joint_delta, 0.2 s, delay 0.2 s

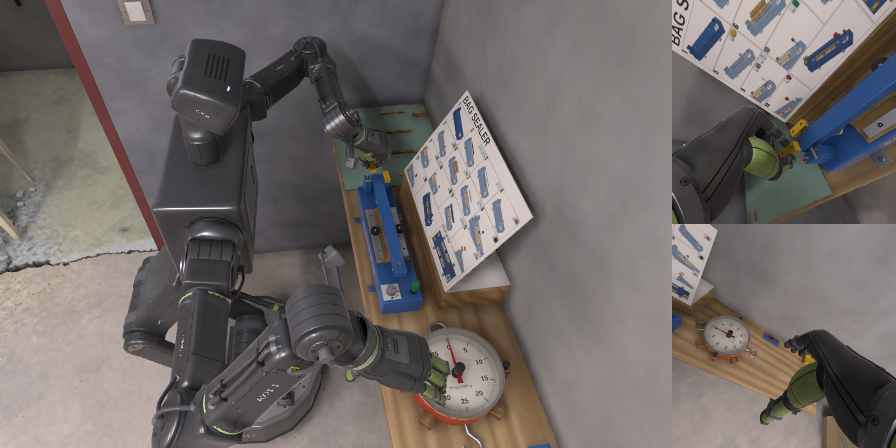R joints -9 100 62 93 98 -105 11, 343 -478 428, 0 0 -100, 100 0 0, 96, tips 15 -12 123, 21 106 124, 4 106 125, -13 107 122, -28 104 102. L joints 90 55 -88 136 52 -101 77, 409 223 143, -1 26 -97, -100 -9 -1, 4, tips 15 -32 124, 16 -58 125, 7 -45 63, -10 -43 56, -22 -42 51. Torso joints 422. Base. Camera 233 -730 1095, 5 62 -79, 100 -5 3

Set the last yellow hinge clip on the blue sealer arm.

R500501500500501500501500 L498450483507503463564496t502487495i502512495m500501500r500500500l500500500 B500500500
